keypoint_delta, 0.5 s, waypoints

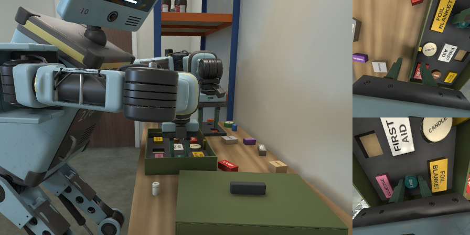R 13 311 747, 0 100 0, 100 0 9, 35. L 121 241 887, 0 100 1, -100 1 -8, 47. Base. Camera 341, 0 23 97, 100 -1 0

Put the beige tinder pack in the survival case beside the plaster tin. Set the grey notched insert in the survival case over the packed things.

R500479500500500500500500500 L501499501499500499499501499 B499500500
